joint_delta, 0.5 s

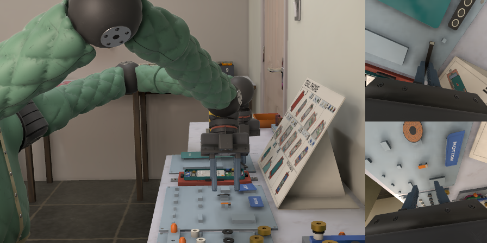R joints 124 4 -118 100 -66 87 -22, 675 109 888, 8 -42 -91, 97 22 -2, 40. L joints 124 76 -121 113 98 -86 -32, 661 503 845, 2 -4 -100, 92 40 0, 8. Torso joints 448. Camera 856 -1072 1269, -23 96 -19, 97 23 -3

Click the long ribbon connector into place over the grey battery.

L505495516536510483729499
